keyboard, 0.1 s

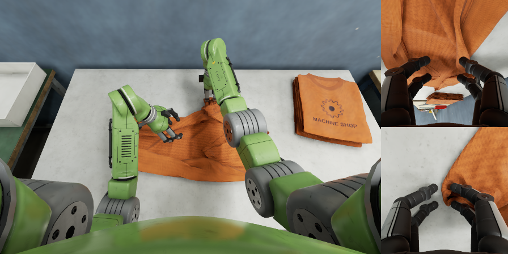R 94 685 516, 5 100 0, 3 0 -100, 22, tips 18 -19 146, 18 19 147, -18 20 146, -18 -20 146. L -61 617 306, 46 88 12, -18 -5 98, 50, tips 19 33 147, 18 -33 146, -18 -33 147, -18 33 147. Base. Head 0 63. Camera 718, 0 89 45, 100 0 0

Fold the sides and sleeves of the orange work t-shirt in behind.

R> r2 z2 thumb 0 -2 0 index 0 2 0 middle 0 2 0 ring 0 -2 0
